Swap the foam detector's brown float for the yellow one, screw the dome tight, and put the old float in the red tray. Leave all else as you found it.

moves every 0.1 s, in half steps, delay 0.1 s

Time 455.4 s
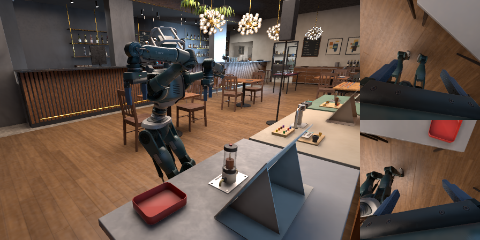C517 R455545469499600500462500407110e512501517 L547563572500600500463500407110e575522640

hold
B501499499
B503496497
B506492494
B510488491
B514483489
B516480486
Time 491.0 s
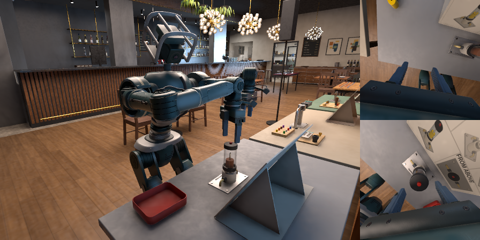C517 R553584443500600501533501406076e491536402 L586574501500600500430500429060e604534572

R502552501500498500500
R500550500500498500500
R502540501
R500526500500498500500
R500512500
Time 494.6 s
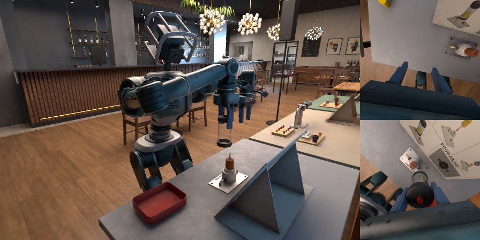C517 R540564430501600501519501402055e473528395 L580578489500600501430500429060e607535554

R418502417499530502500 L448530408
R415502418499530502500 L448532408
R417500419501528503500 L446530407e481506391
R422500422502528501500 L446528407e473502396
R435500435500524500500 L449528411
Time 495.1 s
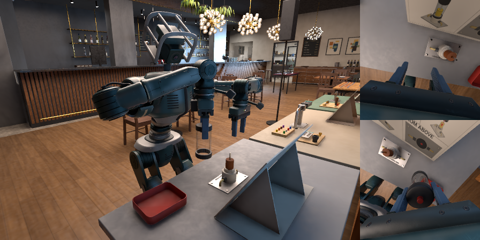C517 R518564408500600502491502400055e445531391 L565586464500600501430501429060e603536524

R449500450499518502500 L454526417
R467500466499512502500 L461522431
R480500480500508500500 L469518446
R489500491 L479512462
L488506478
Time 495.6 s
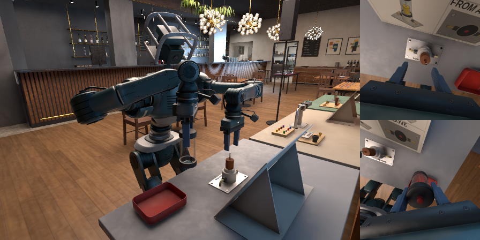C517 R507564398500600502478502402055e436533392 L554593445500600501430500429060e595539507

L497502491
hold
hold
L500500500
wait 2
L502512501
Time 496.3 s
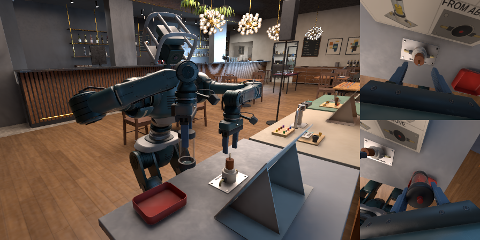C517 R507564398500600502478502402055e436533392 L554593443500600500430500429060e594539506

L502528501500500500492
L503548502
L503560502
L502562501
L500558500
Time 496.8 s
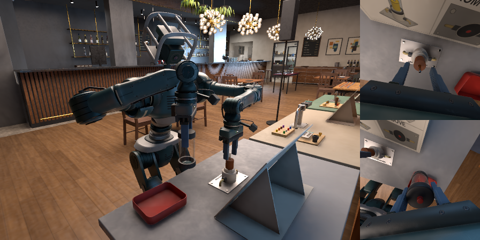C517 R507564398500600502478502402055e436533392 L554604444500600500430500429052e594546506

L500542500
L500526500
L500512500
hold
hold
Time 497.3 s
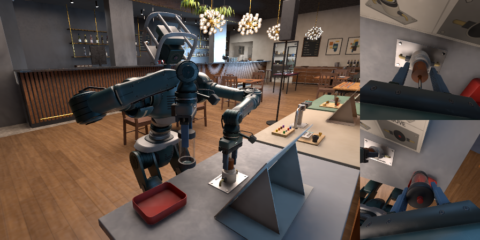C517 R507564398500600502478502402055e436533392 L554612444500600500430500429052e594549506

L500500500500500500475
hold
hold
hold
hold
hold
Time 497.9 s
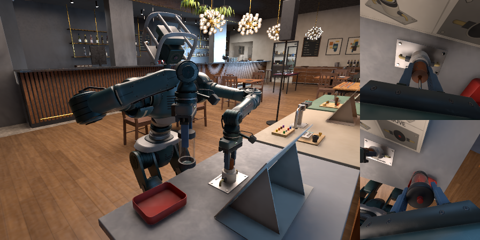C517 R507564398500600502478502402055e436533392 L554612444500600500430500429033e594549506

L500498500500500500492
hold
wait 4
L500488500
L500472500
L500450500
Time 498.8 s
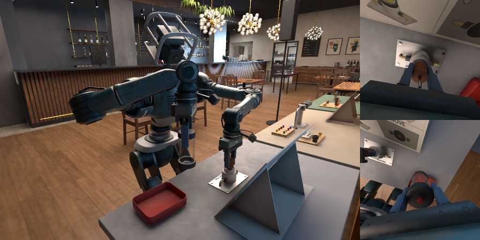C517 R507564398500600502478502402055e436533392 L554609444500600500430500429033e594547506

L499434502
L499424502
L497426501
L490430501
L476446503
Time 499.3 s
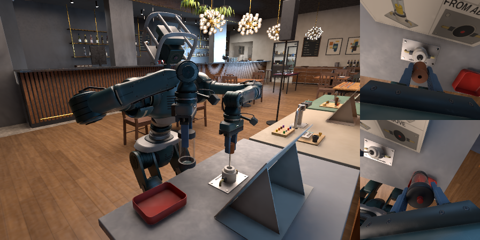C517 R507564398500600502478502402055e436533392 L553591444500600500430500429033e594538506

L451496506
L432546505
L422574506
L418580508
L423578507498500499500
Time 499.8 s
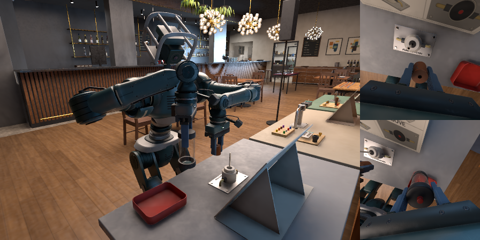C517 R507564398500600502478502402055e436533392 L536601446500600501430500429033e588543498

L432576505
L453570505
L474562502
L491544499499500502500
L500528500
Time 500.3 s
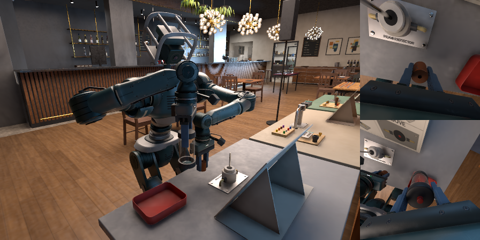C517 R507564398500600502478502402055e436533392 L525618446500600500430500429033e582552493

L502512501
hold
hold
hold
L501510498
L501520498
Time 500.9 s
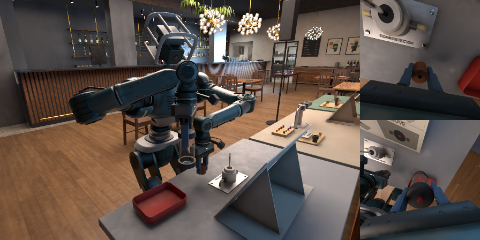C517 R507564398500600502478502402055e436533392 L525620447500600500430500429033e582554493

L500530500
L500536500
L500532500
L500520500
L500508500
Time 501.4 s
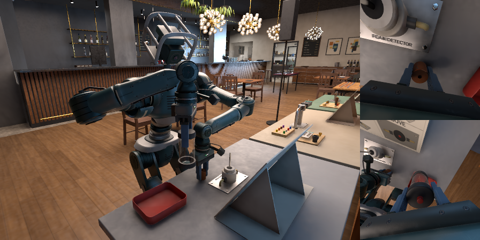C517 R507564398500600502478502402055e436533392 L525628446500600500430500429033e581558494

hold
L500500500
hold
L500500500500500500519
hold
hold
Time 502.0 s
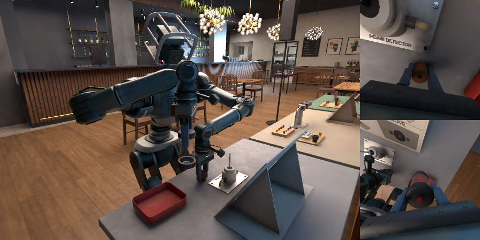C517 R507564398500600502478502402055e436533392 L525628446500600500430500429042e581558494

hold
L500498500
L500486500
L501468503500500500510
L506440509500498500500
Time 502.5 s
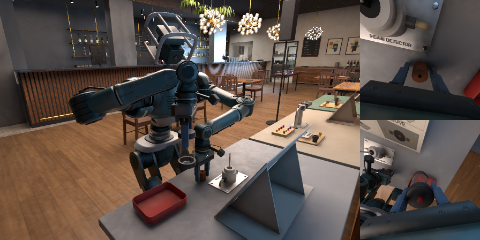C517 R507564398500600502478502402055e436533392 L525626447500600500430500429053e581556494

L519422518
L545438544500496500500
L570466568500492500500
R502498501 L581488580500490500500
L585498585502490501500
